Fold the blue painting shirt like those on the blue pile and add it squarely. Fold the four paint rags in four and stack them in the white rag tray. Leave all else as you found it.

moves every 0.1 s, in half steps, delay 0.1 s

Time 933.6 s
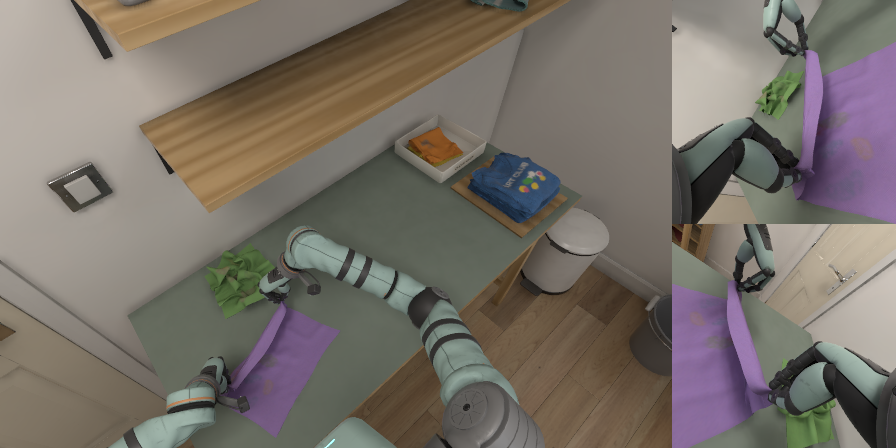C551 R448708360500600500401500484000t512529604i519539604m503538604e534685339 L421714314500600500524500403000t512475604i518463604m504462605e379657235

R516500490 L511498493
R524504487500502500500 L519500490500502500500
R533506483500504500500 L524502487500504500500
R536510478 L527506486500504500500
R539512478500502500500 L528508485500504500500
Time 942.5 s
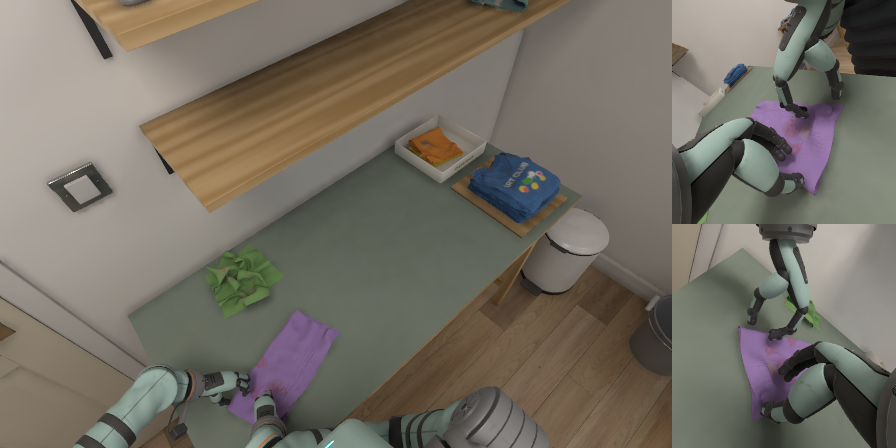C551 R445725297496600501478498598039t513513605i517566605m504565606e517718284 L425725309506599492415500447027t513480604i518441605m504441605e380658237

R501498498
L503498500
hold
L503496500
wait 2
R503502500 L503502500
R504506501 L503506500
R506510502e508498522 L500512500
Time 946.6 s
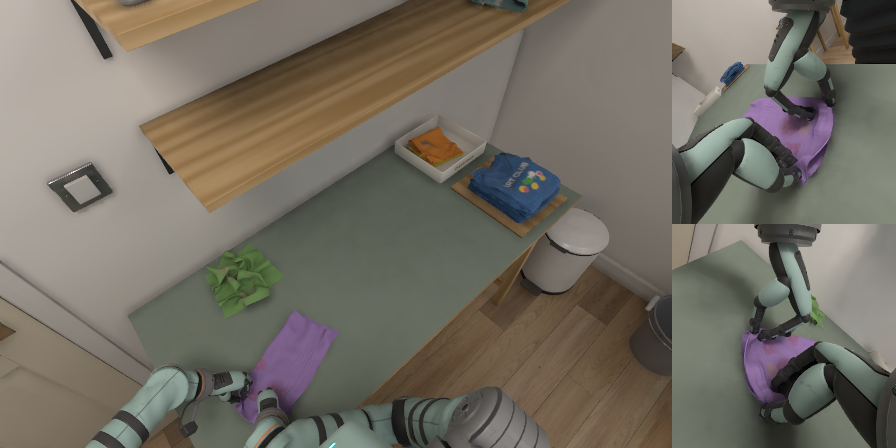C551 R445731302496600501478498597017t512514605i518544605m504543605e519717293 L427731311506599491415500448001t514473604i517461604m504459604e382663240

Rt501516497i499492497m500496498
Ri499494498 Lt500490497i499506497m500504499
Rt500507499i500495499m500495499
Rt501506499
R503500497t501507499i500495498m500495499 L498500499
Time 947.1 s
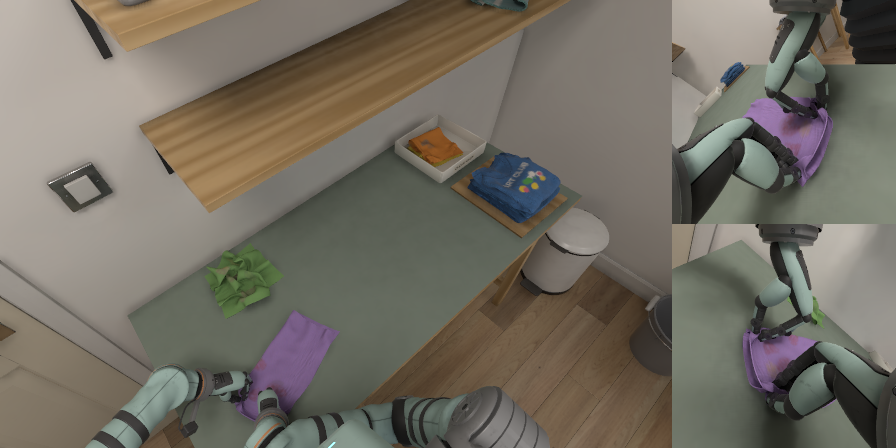C551 R445731302496600501478498597002t513525603i518538604m504541605e519716293 L427731311506599492415500448000t513473604i518461604m503460604e382663240

R503494497t501508498i499494497m500494498 L500494500t500490498
R503484500t501509498i499493497m500494499 L500484500
R503474503e493498496 L503474500e498478506
R503470503t501509498e490498494 L506468500e498476506
R503468503t500510498e486498488 L506466502
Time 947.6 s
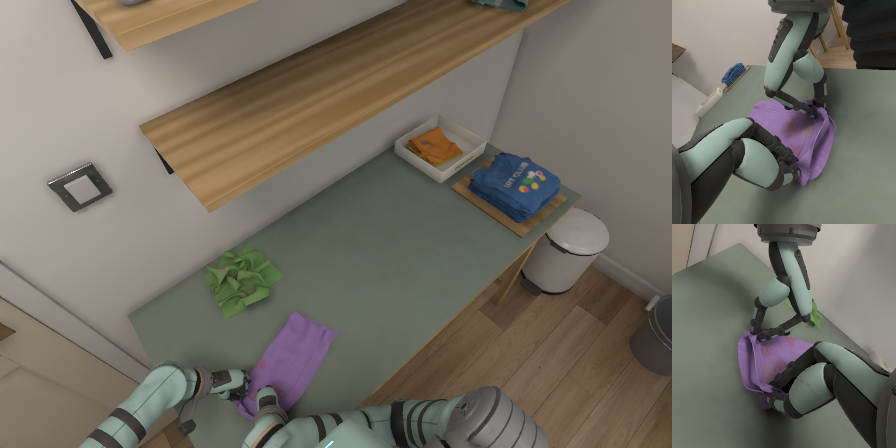C551 R445726303496600501478498597000t513525604i519537604m503537605e518717291 L427726311506599491415500448000t513472604i518460605m503461604e381658240

R503470503e487500487 L506470502
R503476503e489498491 L504476501
R504484501t501511497 L503484500
R503492500
L503496500
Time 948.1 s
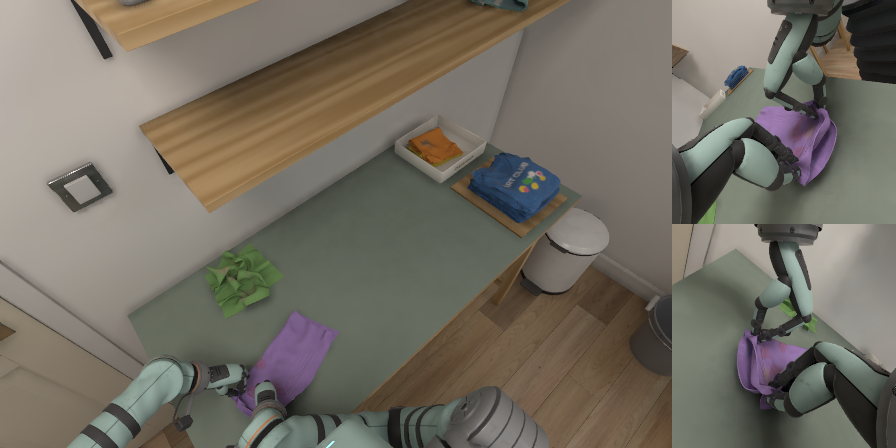C551 R446721303496600501478498597000t513525604i520537604m503537605e516717288 L428721312506599491415500448000t513472604i518460605m503461604e381655241

hold
hold
R506490508502498501500 L506490508501496498500
R513482516502494504500 L511480515501492496500
R519474527503488505500 L516470524501490496500
R523466535504486508500 L518462531502486494500
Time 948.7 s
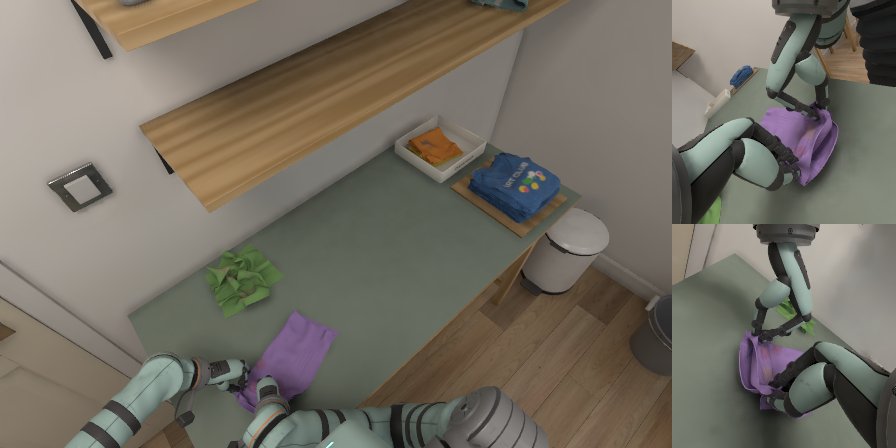C551 R448718307494600502473496596000t513525604i520537604m503537605e519716293 L430718315508599492418503443000t513472604i518460605m503461604e382654242

R526460540505484509500e533486567 L521458534505482491500
R525456542505480509500 L521454534506482490500
R523454541505480509500 L518450528505482491500
R519452537505482509500 L513450522505480491500
R516452531505480507500 L508450515504480493500
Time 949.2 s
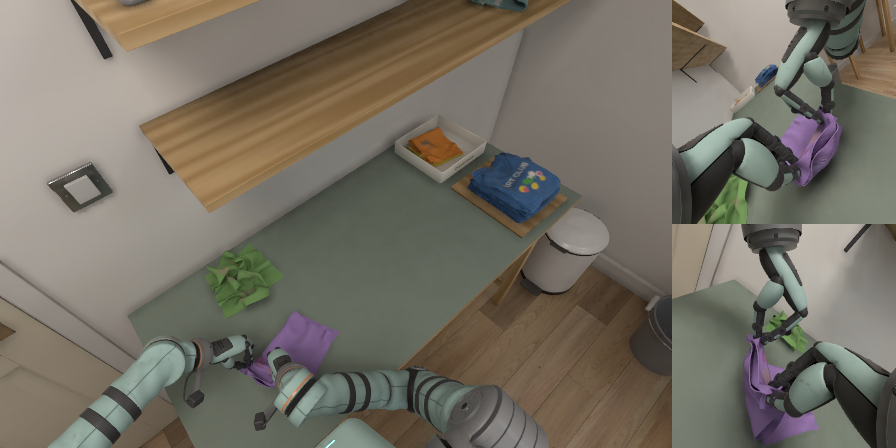C551 R453707319484599505457489590000t513525604i520537604m503537605e527712310 L435705324518598499429512430000t513472604i518460605m503461604e382649244

R512450529503480505500e521468559 L505448509501480496500
R508448528502480504500 L504448508501478498500
R507448526502478501500 L504448508501478498500e502444501
R505446525500478500500 L503446505500478500500e504440501
R504446524500478500500 L505448504500478500500e507444501
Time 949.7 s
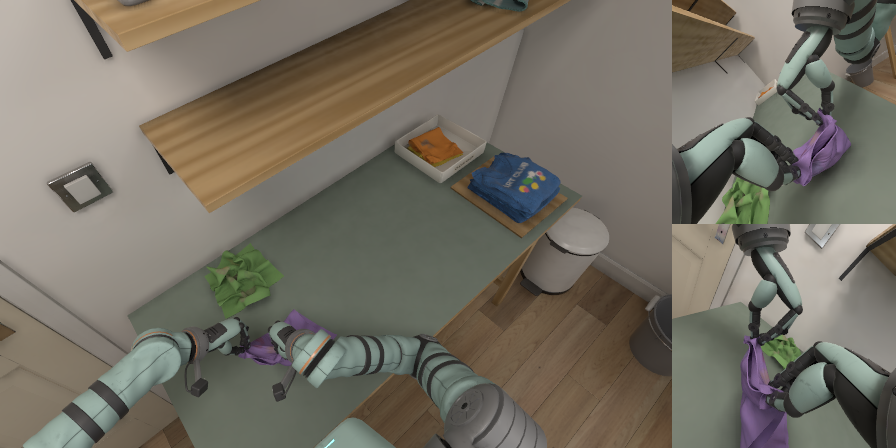C551 R455693327480598503440486579000t513525604i520537604m503537605e530703323 L435691327519598504446514417000t513472604i518460604m503461604e382635244

R503446521500478500500 L503448503500480500500
R503446518500478500500 L502448501500480500500
R500446513500478500500 L503448500502478501500
R498446509502478501500e488470524 L501448498502478501500
R499448504504478501500e485474518 L500450494504480501500
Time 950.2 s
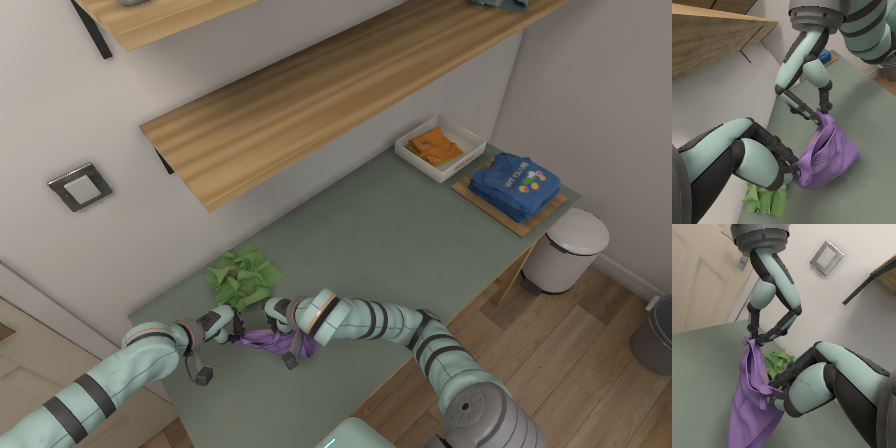C551 R455679332480598498425486564000t513525604i520537604m503537605e529694332 L436678328518598508464514408000t513472604i518460604m503461604e385618242

R497448500507480501500e483474517 L499450489506480502500
R493448496507480504500e482472516 L499448483507480504500
R491448495507480504500e480474515 L498448480507480504500
R490448494507480504500 L495452478509480502500
R488450493509480502500 L494452476509480502500
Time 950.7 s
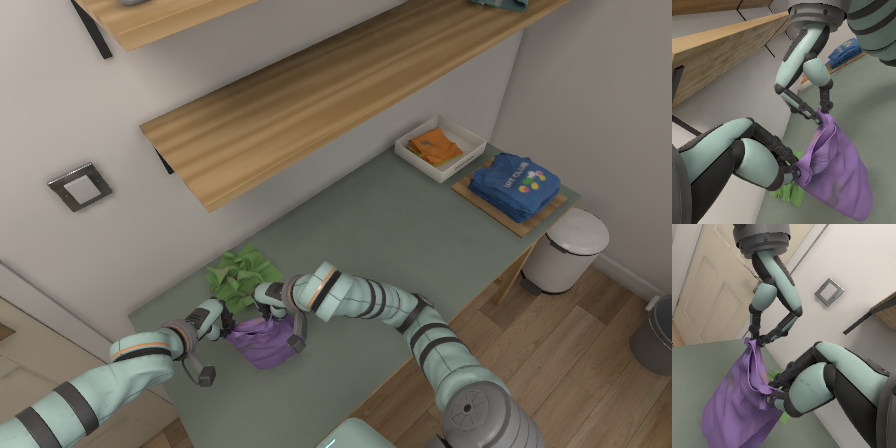C551 R453665331478598501414480547000t513525604i520537604m503537605e524685337 L435664325513597519481521404000t513472604i518460604m503461604e388603234

R486452491509480502500 L492454475506478502500
R488454490509480505500 L494458476507478504500
R489458488509480505500e471490497 L495460475509482505500
R489462488510480506500e468494494 L495462475509482505500
R487462484511482509500e470496493 L495464475509482508500
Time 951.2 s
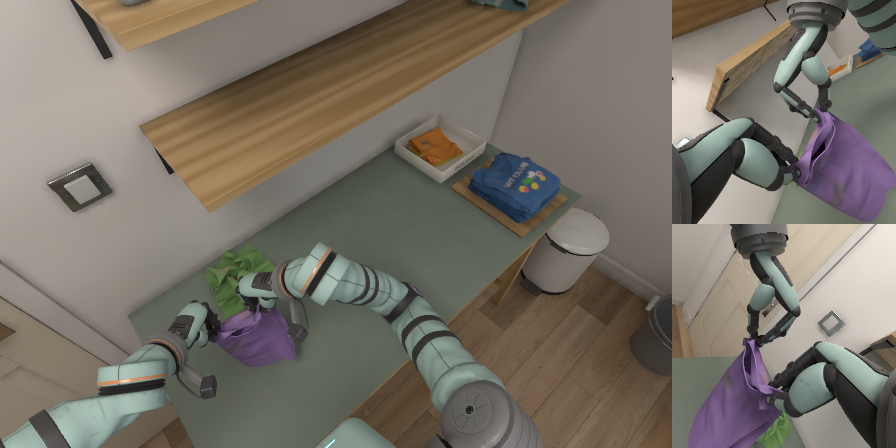C551 R449654329474596505408473527000t513525604i520537604m503537605e517679339 L432653319505596528499528404000t513472604i518460604m503461604e389596226

R486464483511484509500e470496493 L493468474511482509500
R485466480511482509500e469496490 L492468472511484509500
R485470480511482509500e469500487 L492470470509484508500
R485472480512484507500e469500487 L493474471509484508500
R485476480510486506500e472500487 L493478474509486508500
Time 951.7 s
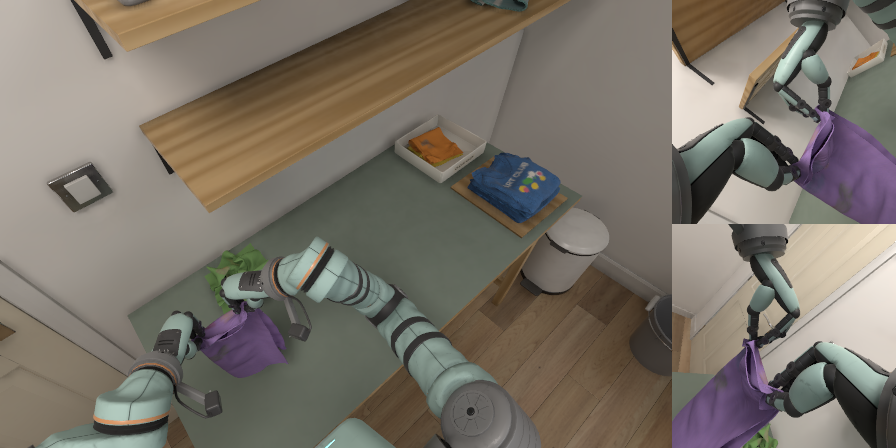C551 R444645324465593510407464509000t513525604i520537604m503537605e509677337 L429645312492592537511538408000t513472604i518460604m503461604e390592219

R490482484506490505500e478502489 L495482481506490505500
R493486486505492504500 L497486485505492504500
hold
hold
L501498498
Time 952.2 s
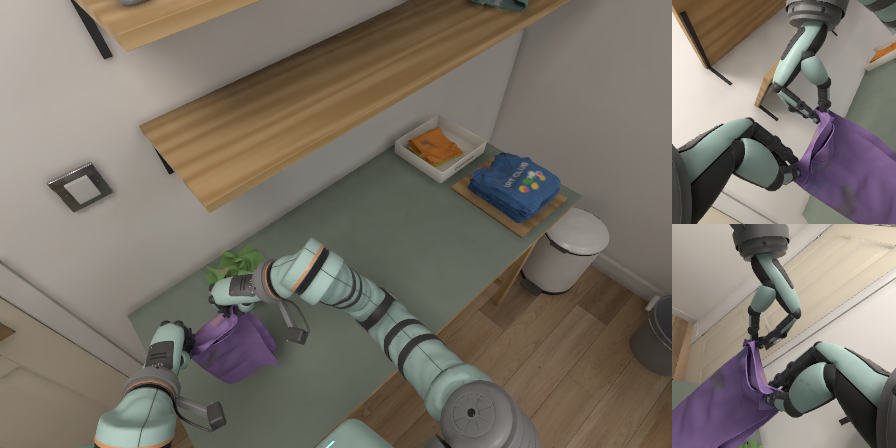C551 R442643322462592511408461502000t513525604i520537604m503537605e506677335 L428643309487591540516542411000t513472604i518460604m503461604e391590216

hold
hold
hold
L503498497
hold
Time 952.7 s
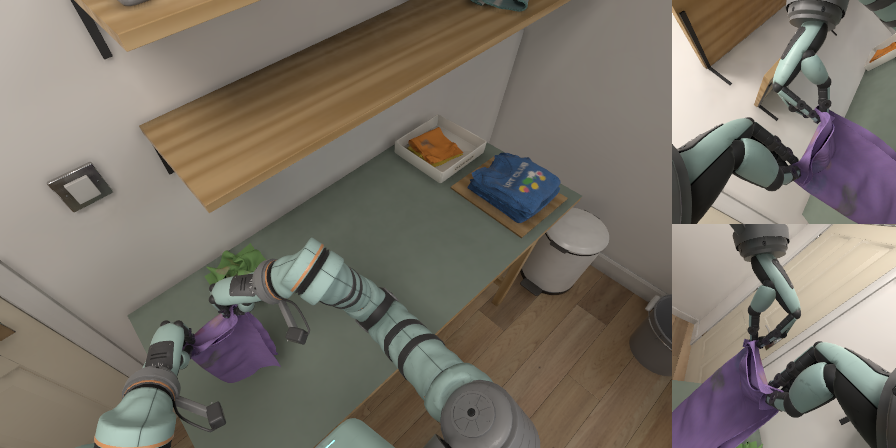C551 R442643322462592511408461502000t513525604i520537604m503537605e506677335 L428643309487591540516542411000t513472604i518460604m503461604e391590216

hold
hold
hold
hold
hold
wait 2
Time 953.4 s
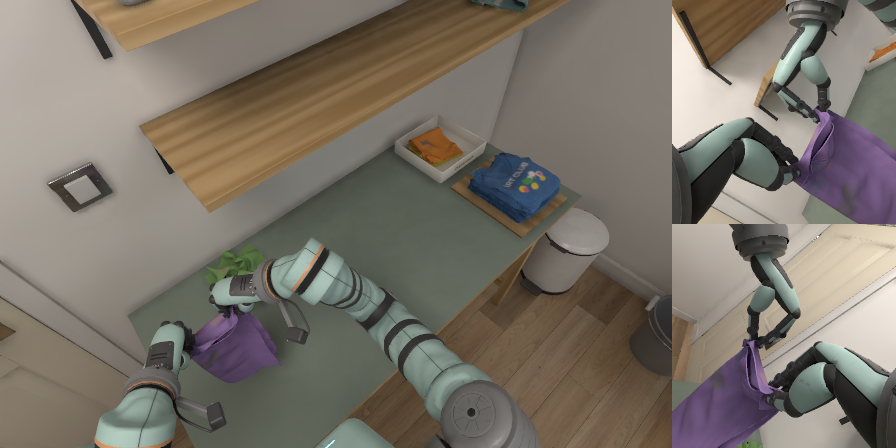C551 R442643322462592511408461502000t513525604i520537604m503537605e506677335 L428643309487591540516542411000t513472604i518460604m503461604e391590216

Le477532512
Le455566522
L501498498e451580527
Le456588531
R501496498 L501498498e463592534
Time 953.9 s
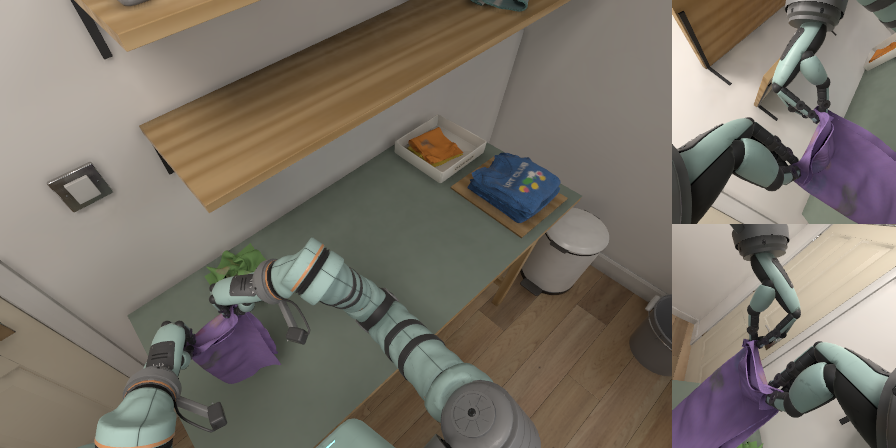C551 R442643322462592511408461502000t513525604i520537604m503537605e506677335 L428643309487591540516542410000t513472604i518460604m503461604e381606221

Le471596538
Le477604540
Le489610548
Le500610550
Le512616554
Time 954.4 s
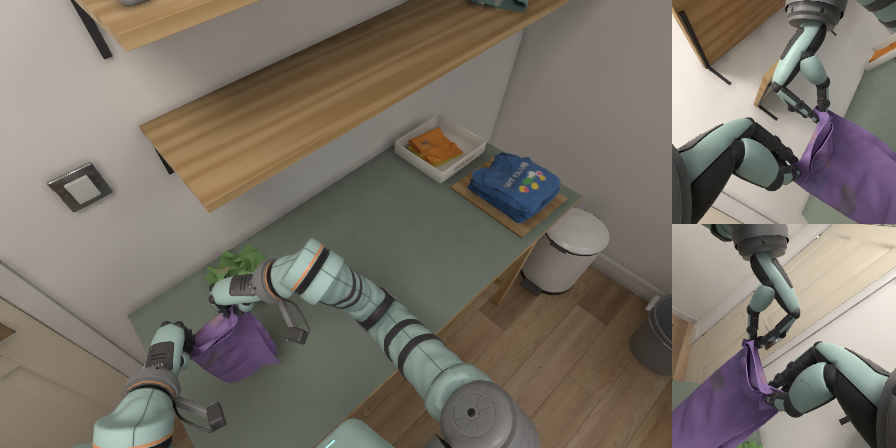C551 R442643322462592511408461502000t513525604i520537604m503537605e506677335 L428643308487591540516541410000t513472604i518460604m503461604e376634233

Le526618559
Le542618562
Le559612560
Le575606560
Le580588554
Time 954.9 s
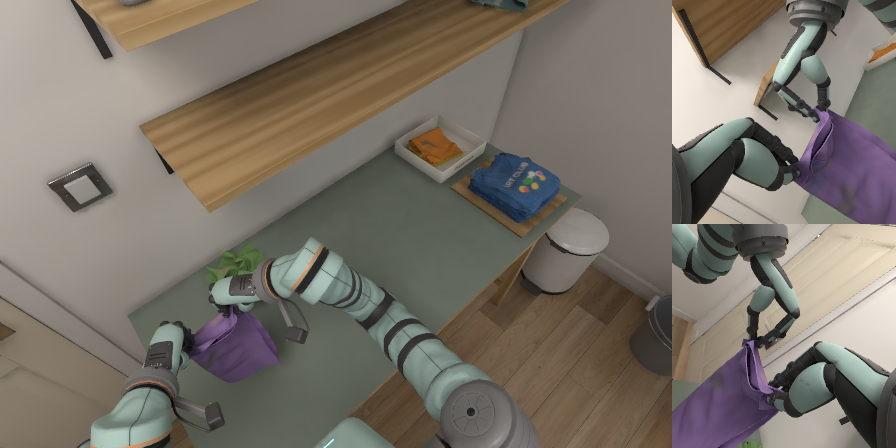C551 R442643322462592511408461502000t513525604i520537604m503537605e506677335 L428643309488591540516541410000t513472604i518460604m503461604e389664249

Le551550532
hold
hold
hold
hold
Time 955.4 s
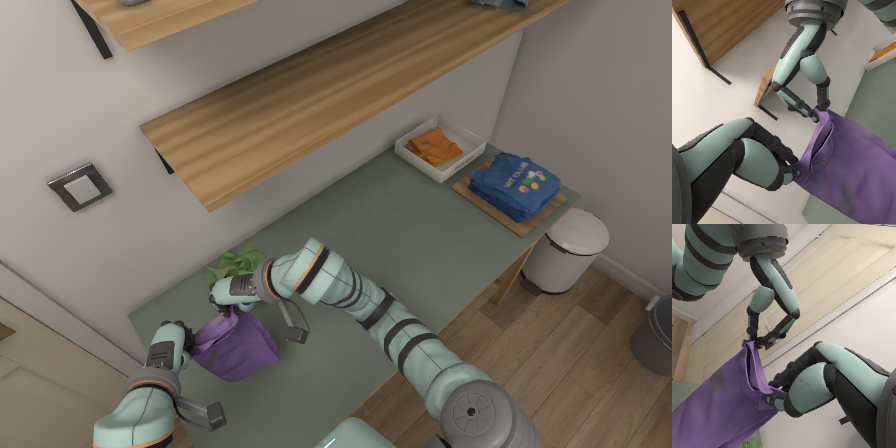C551 R442643322462592511408461502000t513525604i520537604m503537605e506677336 L428643309487591540516542410000t513472604i518460604m503461604e395670253

hold
B500499500
B500495500
B501489500
B501484500
B501479500
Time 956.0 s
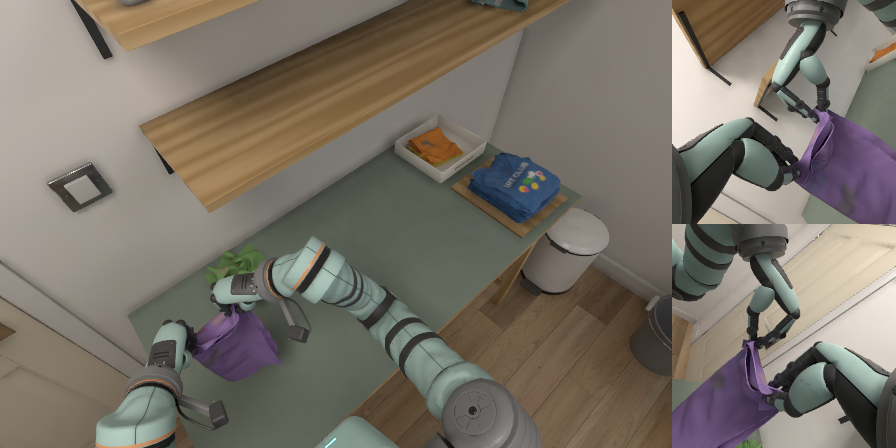C551 R444643324462592511408462502000t513525604i520537604m503537605e509677338 L430643310487591540516542411000t513472604i518460604m503461604e398670256

B501474501
B502469501
B502464500
B502460500
B502456501
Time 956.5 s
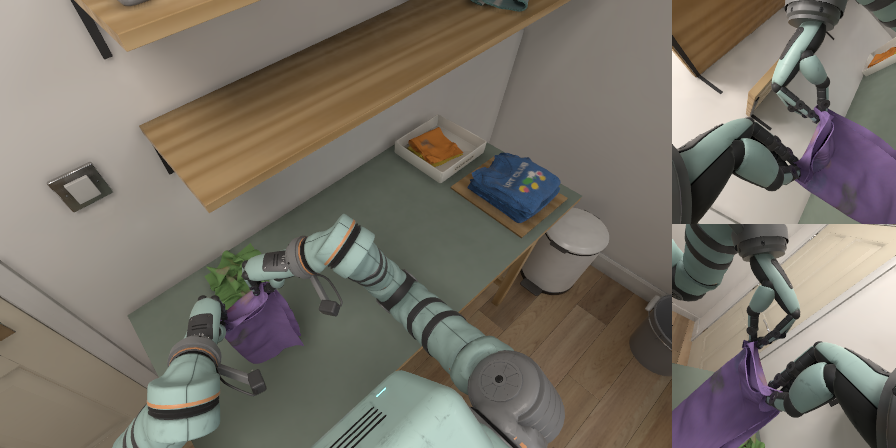C551 R456643335462592511408461501000t513525604i520537604m503537605e523677350 L443643321487591540516542411000t513472604i518460604m503461604e412670267

B502452501
B503448501
B503444500
B503441500
B503438501
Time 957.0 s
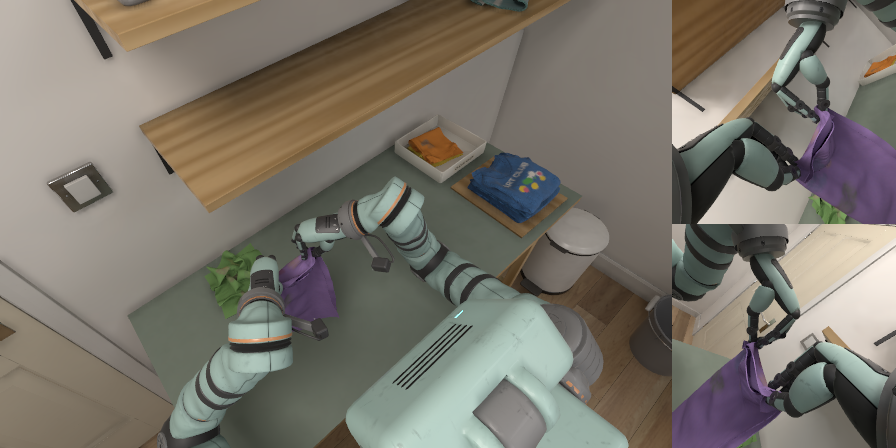C551 R478643354462592511408461501000t513525604i520537604m503537605e545677370 L464643340487591540516542411000t513472604i518460604m503461604e434670286

B504435501
B504433501
B503432501
B503430501
B504428501
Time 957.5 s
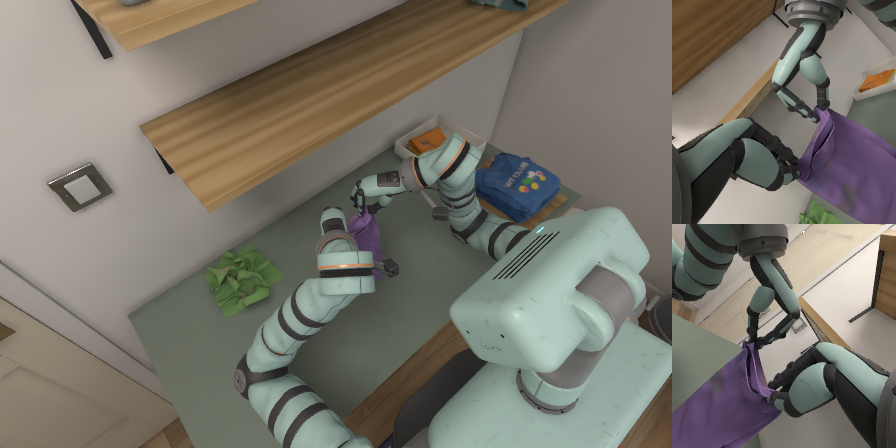C551 R505643378462592511408461501000t513525604i520537604m503537605e573677394 L492643364487591540516542411000t513472604i518460604m503461604e462670311

B504428501
B504427501
B504427501
B504427501
B503428501
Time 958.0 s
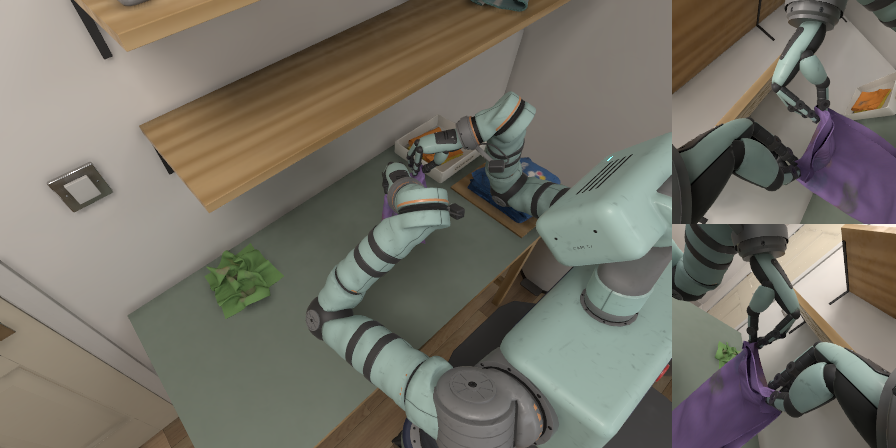C551 R535643405462592510408461501000t513525604i520537604m503537605e602677421 L522643391486591540517542411000t513472604i518460604m503461604e492670337

B503429501
B504431501
B504433501
B503434501
B503437500
